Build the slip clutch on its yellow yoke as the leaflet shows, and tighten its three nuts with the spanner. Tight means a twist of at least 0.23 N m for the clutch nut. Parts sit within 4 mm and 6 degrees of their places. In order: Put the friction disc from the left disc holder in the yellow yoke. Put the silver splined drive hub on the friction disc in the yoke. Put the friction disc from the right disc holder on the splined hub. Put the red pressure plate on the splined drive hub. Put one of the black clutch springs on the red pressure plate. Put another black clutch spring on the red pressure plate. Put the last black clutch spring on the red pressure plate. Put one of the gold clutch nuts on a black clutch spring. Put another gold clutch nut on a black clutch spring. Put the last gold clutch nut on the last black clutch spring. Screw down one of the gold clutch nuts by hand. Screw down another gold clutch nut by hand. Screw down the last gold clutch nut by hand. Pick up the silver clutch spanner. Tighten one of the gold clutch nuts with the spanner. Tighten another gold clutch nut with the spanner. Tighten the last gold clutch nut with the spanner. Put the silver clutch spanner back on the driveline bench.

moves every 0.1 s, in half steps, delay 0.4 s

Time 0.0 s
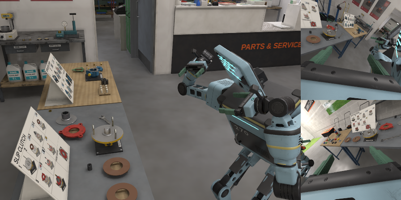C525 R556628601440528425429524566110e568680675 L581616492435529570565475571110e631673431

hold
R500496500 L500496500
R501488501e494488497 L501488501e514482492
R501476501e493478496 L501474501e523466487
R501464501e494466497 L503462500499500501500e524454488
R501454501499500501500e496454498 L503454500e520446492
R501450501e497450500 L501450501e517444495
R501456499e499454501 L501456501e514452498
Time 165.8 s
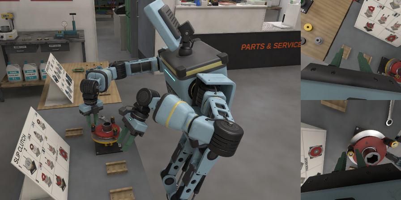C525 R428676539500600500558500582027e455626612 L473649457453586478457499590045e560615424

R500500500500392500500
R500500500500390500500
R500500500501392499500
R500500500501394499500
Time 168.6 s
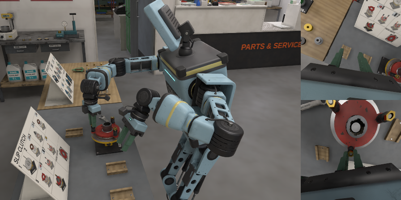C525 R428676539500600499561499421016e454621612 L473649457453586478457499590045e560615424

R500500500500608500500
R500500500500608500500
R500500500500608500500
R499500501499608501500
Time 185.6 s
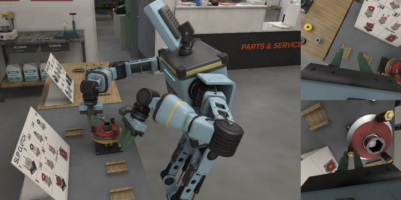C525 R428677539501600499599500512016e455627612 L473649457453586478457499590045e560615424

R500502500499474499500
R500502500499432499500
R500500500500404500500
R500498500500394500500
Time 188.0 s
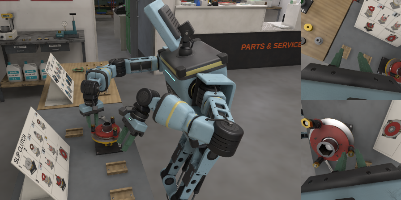C525 R428677539500600499425499434027e455622612 L473649457453586478457499590045e560615424

R500500500500392500500
R500500500501392499500
R500500500501414499500
R500500500500460500500
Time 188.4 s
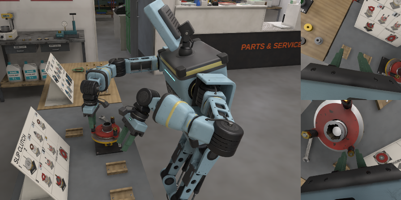C525 R428677539500600500496500400027e455622612 L473649457453586478457499590045e560615424

R500498500500490500500
hold
R500500500500500500486
hold
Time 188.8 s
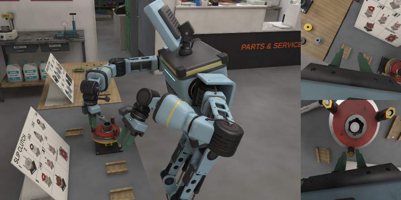C525 R428677539500600500559500420027e455622612 L473649457453586478457499590045e560615424

hold
hold
R500500500500526500500
R500500500500568500500
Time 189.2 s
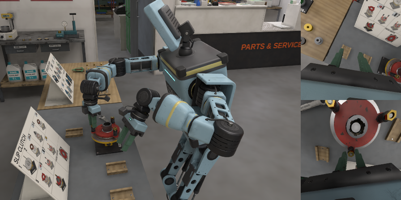C525 R428677539500600499561500421017e455621612 L473649457453586478457499590045e560615424

R500500500500598500500
R500500500499608501500
R499500501499610501500
R499500501500612500500
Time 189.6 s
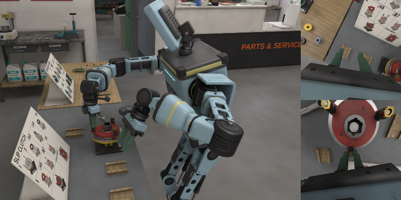C525 R428677539500600499541499409016e455622612 L473649457453586478457499590045e560615424

R499500501500612500500
R499500501500608500500
R499500501500610500500
R499500501500610500500
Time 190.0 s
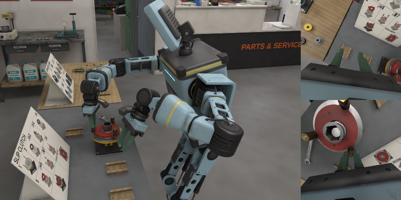C525 R428677539500600499461499408016e455622612 L474649457453586478457499590045e560615424

R499500501501610501500
R499500501501608501500
R499500501499610501500
R501500501499610501500
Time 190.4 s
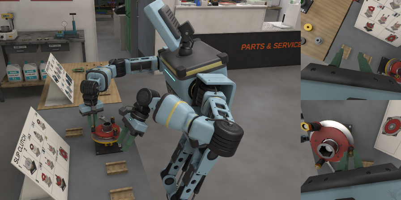C525 R428677539501600499406500466016e455623612 L473649457453586478457499590045e560615424

R501500501500610500500
R501500501500610500500
R501500501500608500500
R501500501500610500500
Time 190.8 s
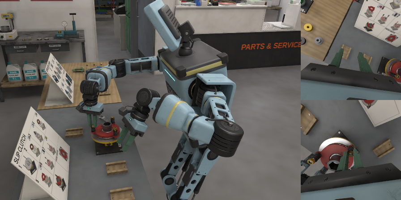C525 R428677539500600499411501545016e455624612 L473649457453586478457499590045e560615424

R501500501500610500500
R500500500500610500500
R500500500500598500500
R500500500500578500500
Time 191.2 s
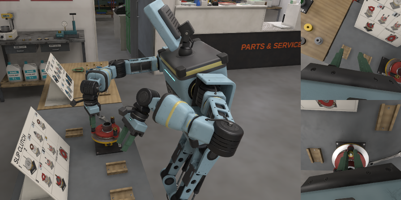C525 R428677539500600499472501596016e455624612 L473649457453586478457499590045e560615424

R500500500500554500500
R500500500500538500500
R500500500500524500500
R500500500500512500500
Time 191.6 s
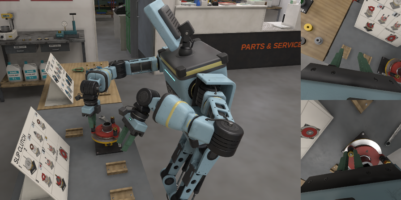C525 R428677539500600499541501591016e455625612 L473649457453586478457499590045e560615424

hold
hold
R500500500500500500512
hold
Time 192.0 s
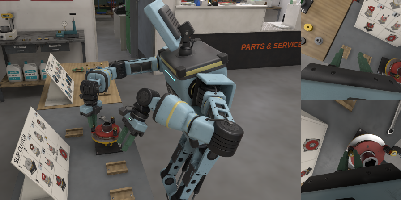C525 R428677539500600499558500582016e455626612 L473649457453586478457499590045e560615424

hold
hold
R500498500
R500488500
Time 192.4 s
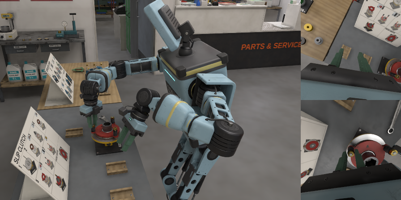C525 R428677539500600499558500581029e455626612 L473649457453586478457499590045e560615424

R503478500500494500500
R509474497500468500500
R517478495500440500500
R523482492500422500500
R526486492500414500500
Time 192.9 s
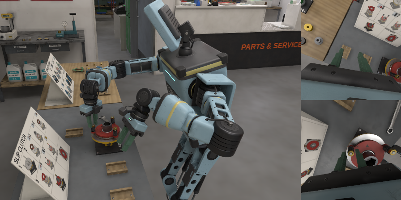C525 R428675539500600499557501582028e455624612 L473649457453586478457499590045e560615424

R529490492501408499500
R530492491501402499500
R530494491500398500500
R530496491500394500500
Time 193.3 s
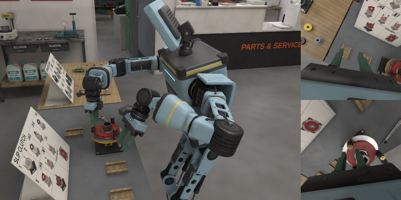C525 R432671538500600499515501599028e455622612 L473649457453586478457499590045e560615424

R529498492500394500500
R530498491500392500500
R531498492501392499500
R531500492501392499500
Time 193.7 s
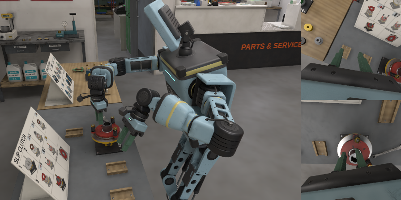C525 R439670536500600499445500583028e455621612 L473649457453586478457499590045e560615424

R530502491500392500500
R531502490500396500500
R531504490501398499500
R530504491501402499500
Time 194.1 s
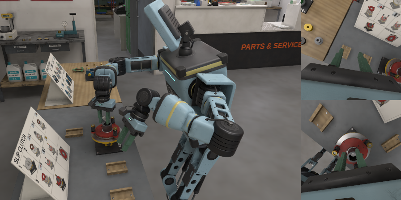C525 R446669534500600500400500507028e455620611 L473649457453586478457499590045e560615424

R529506492500408497500
R529508492499416499500
R523508492500434500500
R517506495500452500500
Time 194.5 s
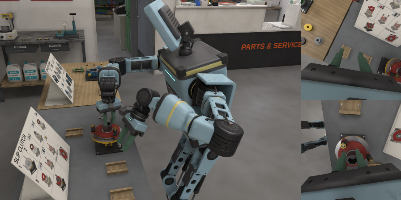C525 R453670532500600500423500436028e455620609 L473649457453586478457499590045e560615424

R511504498500470500500
R506504500500486500500
R501502499500494500500
hold
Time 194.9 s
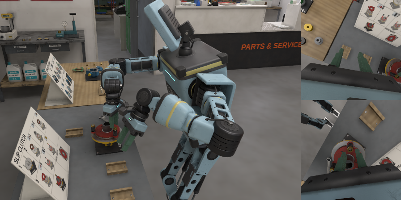C525 R457671530500600499461499408028e455621608 L473649457453586478457499590045e560615424

hold
hold
hold
hold
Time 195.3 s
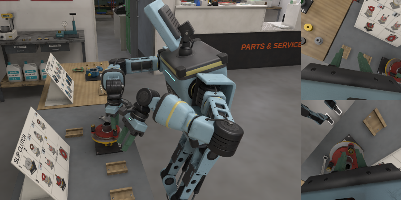C525 R458672530500600499471499404028e456621608 L473649457453586478457499590045e560615424

hold
R499506501500502500500
R499514501500504500500
R499516501500504500500
R499514501500504500500
R500510500
R500508500500502500500
hold
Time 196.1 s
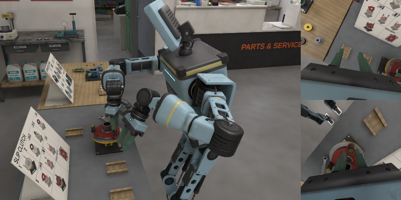C525 R458674530500600499469499405028e456622608 L473649457453586478457499590045e560615424

hold
R500500500500500500485
hold
hold
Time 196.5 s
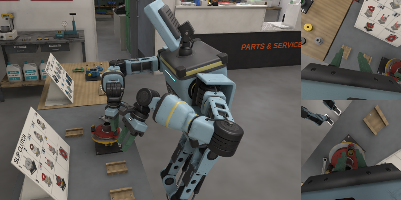C525 R458676530500600499468499405028e456623608 L473649457453586478457499590045e560615424

hold
R500500500500508500500
R500500500500542500500
R500500500500580500500
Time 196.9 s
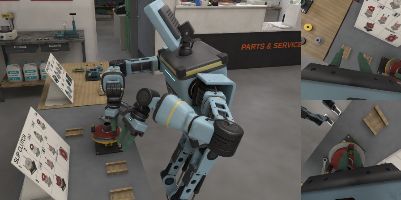C525 R458676530500600499467499405017e456623608 L473649457453586478457499590045e560615424

R500500500500600500500
R500500500500604500500
R500500500500604500500
R500500500500604500500
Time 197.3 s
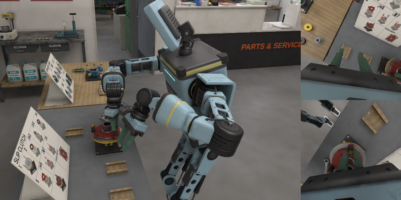C525 R458676530500600499448499414016e456623608 L473649457453586478457499590045e560615424

R500500500500602500500
R500500500499604501500
R499500499499604501500
R499500499500604500500
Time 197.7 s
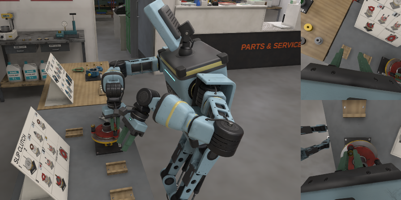C525 R458676530500600500406500466016e456624608 L473649457453586478457499590045e560615424

R497500500500604500500
R497500500499604501500
R497500500499602501500
R497500500500604500500
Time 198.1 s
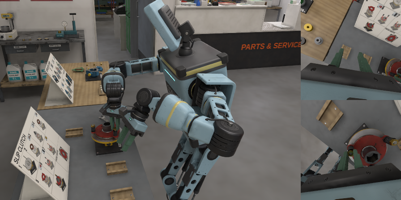C525 R458676530500600499409501541016e456626608 L473649457453586478457499590045e560615424

R497500500500604500500
R497498500500604500500
R497498500501604501500
R497498500501604501500
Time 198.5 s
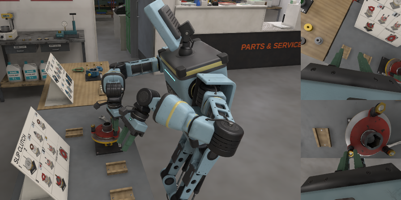C525 R458676530500600499472501596016e456628608 L474649457453586478457499590045e560615424

R499498501499604501500
R499498501499598501500
R499498501500560500500
R499498501500522500500
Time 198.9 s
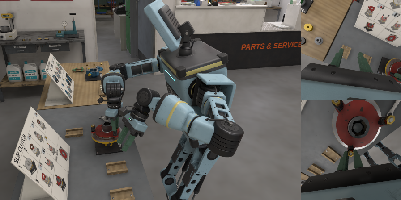C525 R458676530501600500548500588016e457629607 L473649457453586478457499590045e560615424

hold
hold
R499498501501498501511
hold
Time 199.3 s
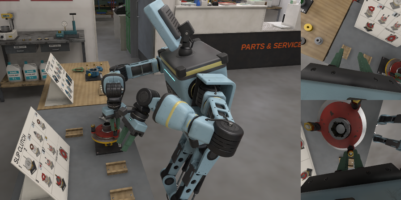C525 R458676530500600499587500549016e457631607 L473649457453586478457499590045e560615424

hold
hold
R500502500500492500500
R500500500500456500500
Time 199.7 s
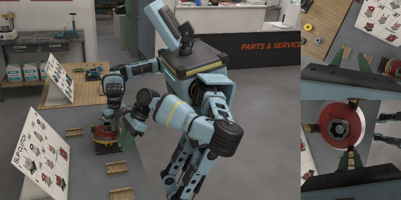C525 R458676530500600499587501549027e457630607 L473649457453586478457499590045e560615424

R500500500501416499500
R500500500501396499500
R500500500500394500500
R501500501500394500500
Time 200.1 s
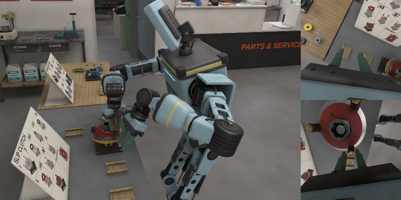C525 R458676530500600499580501561027e457630607 L473649457453586478457499590045e560615424

R500500500500392500500
R500500500500392500500
R499500501501392499500
R500500500501392499500
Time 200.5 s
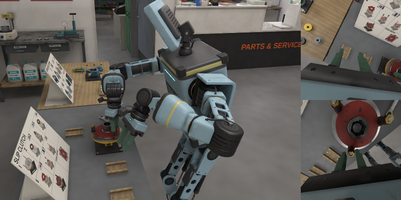C525 R458676530500600500514500599027e456628608 L473649457453586478457499590045e560615424

R500500500500392500500
R500500500500394500500
R500500500500392500500
R500500500500392500500
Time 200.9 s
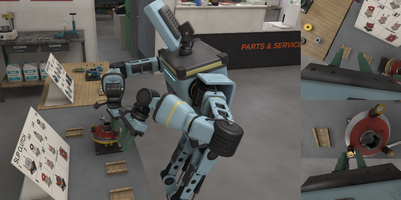C525 R458676530500600500437500578027e456626608 L473649457453586478457499590045e560615424

R500500500501392499500
R500500500501392499500
R500500500500392500500
R500500500500392500500
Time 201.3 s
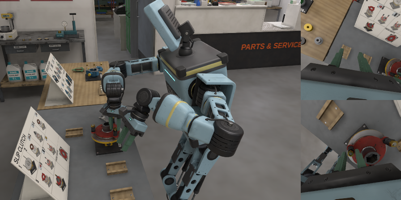C525 R458676530500600499400500509027e456625608 L473649457453586478457499590045e560615424

R500498500500392500500
R500500500501394499500
R500500500501392499500
R500500500501390499500
